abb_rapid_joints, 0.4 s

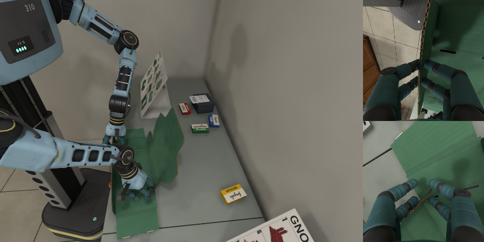R joints 71 29 -122 76 55 -41 -101, 516 -187 849, 30 -3 -95, -95 8 -30, 19, tips 19 -18 131, 19 18 131, -19 18 131, -19 -18 131. L joints 56 23 -108 92 66 -45 -75, 318 -15 858, -11 -34 -94, 86 45 -26, 0, tips 18 7 125, 19 -6 127, -19 -11 127, -19 1 124. Torso joints 881. Base. Camera 662 -506 1524, -7 75 -66, 98 17 8
T_ROB_R: MoveAbsJ [70.6,28.8,-121.7,76.1,55.4,-40.8,-101.5], vmax, fine, tool0;
T_ROB_R: g_MoveTo 19.1;
T_ROB_R: Set_thumb [18.8,-17.7,131.3];
T_ROB_R: Set_index [18.6,17.6,131.2];
T_ROB_R: Set_middle [-18.6,17.6,131.0];
T_ROB_R: Set_ring [-18.6,-18.4,131.3];
T_ROB_L: MoveAbsJ [56.2,23.3,-108.0,92.1,65.6,-45.1,-74.8], vmax, fine, tool0;
T_ROB_L: g_MoveTo 0.0;
T_ROB_L: Set_thumb [18.3,7.1,125.3];
T_ROB_L: Set_index [18.6,-6.1,126.8];
T_ROB_L: Set_middle [-18.6,-10.6,127.2];
T_ROB_L: Set_ring [-18.6,1.5,124.3];
Set_torso [880.6];
Set_base [0.0,0.0,0.0];

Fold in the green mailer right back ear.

T_ROB_R: MoveAbsJ [66.4,21.1,-120.3,76.2,44.3,-46.0,-88.2], vmax, fine, tool0;
T_ROB_R: g_MoveTo 19.9;
T_ROB_R: Set_thumb [18.8,-17.7,130.8];
T_ROB_R: Set_index [18.6,18.3,131.4];
T_ROB_R: Set_middle [-18.6,18.2,131.2];
T_ROB_R: Set_ring [-18.6,-17.8,131.2];
T_ROB_L: MoveAbsJ [56.2,23.2,-107.9,91.9,66.0,-45.2,-75.0], vmax, fine, tool0;
T_ROB_L: Set_thumb [18.3,-11.3,112.9];
T_ROB_L: Set_index [18.6,14.3,114.5];
T_ROB_L: Set_middle [-18.6,23.3,97.3];
T_ROB_L: Set_ring [-18.6,-15.6,114.4];
Set_base [0.0,0.1,0.0];
